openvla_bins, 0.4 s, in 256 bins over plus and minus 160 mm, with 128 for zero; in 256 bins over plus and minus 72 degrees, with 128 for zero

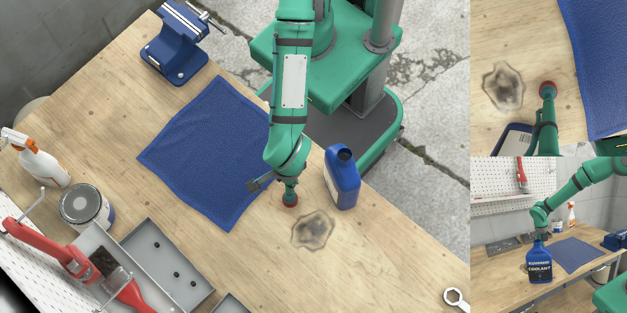R 136 105 1580, 10 39 92, -67 -66 35, 0. Camera 2413, -10 -39 -92

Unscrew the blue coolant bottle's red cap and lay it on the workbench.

128 128 127 128 128 128 255
